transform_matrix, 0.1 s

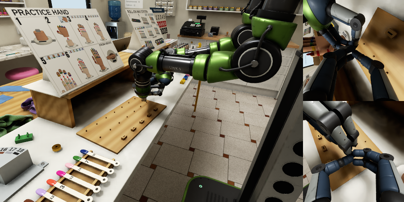R 489 17 61, 47 62 -63, 83 -55 8, 0, tips 0 -8 129, 12 6 131, -12 4 129. L 489 39 81, 27 -77 -58, -20 54 -82, 0, tips 0 5 145, 12 -6 147, -12 -5 146. Base. Camera 171 727 433, 34 -82 -46, -92 -40 4
right matrix: 0.294 0.830 0.473 0.489 0.559 -0.551 0.619 0.017 0.775 0.082 -0.627 0.061; gripper: 0.000; thumb: 0.000 -0.008 0.129; index: 0.012 0.006 0.131; middle: -0.012 0.004 0.129
left matrix: -0.942 -0.197 0.270 0.489 -0.334 0.543 -0.770 0.039 0.005 -0.816 -0.578 0.081; gripper: 0.000; thumb: 0.000 0.005 0.145; index: 0.012 -0.006 0.147; middle: -0.012 -0.005 0.146
base: 0.000 0.000 0.000

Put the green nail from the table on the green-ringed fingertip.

right matrix: 0.294 0.830 0.473 0.489 0.559 -0.551 0.619 0.018 0.775 0.082 -0.627 0.061; thumb: 0.000 -0.008 0.128; index: 0.012 0.006 0.130; middle: -0.012 0.007 0.129
left thumb: 0.000 0.001 0.143; index: 0.012 -0.001 0.145; middle: -0.012 -0.002 0.145
